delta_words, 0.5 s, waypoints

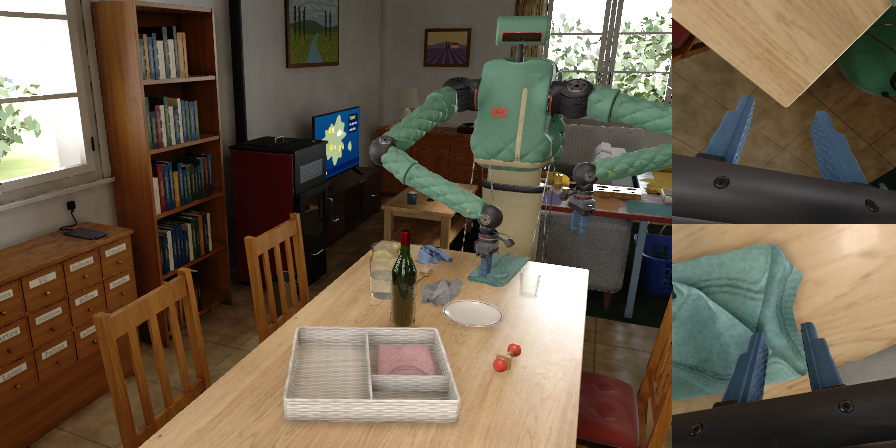R 541 767 1882, 1 100 2, -55 2 -83, 30. L 901 638 1984, 0 100 0, -7 0 100, 50. Base. Camera 811, 0 30 95, 100 0 0

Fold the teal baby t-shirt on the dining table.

R left 5 down 22 near 9 tipaway 1 open 3
